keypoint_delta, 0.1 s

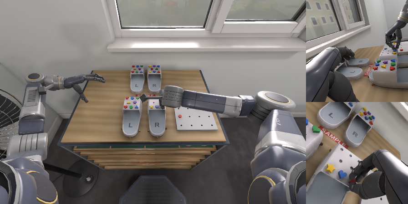R 52 525 386, 0 100 1, 0 -1 100, 4, tips 15 35 125, 24 54 126, 6 55 126, -10 41 62, -21 40 56. L -298 467 433, 65 76 -8, -67 53 -52, 96, tips 15 23 117, 21 -116 118, 4 -117 119, -12 -117 115, -28 -114 95. Base. Head 0 52. Camera 623, 0 79 61, 100 0 0

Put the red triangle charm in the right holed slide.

R500500500500500495500500504t500498500i500502500m500502500r500500500l501500500 L500500500503498502497502498t500500500i500499499m500500500r500500500l500500500 B500500500
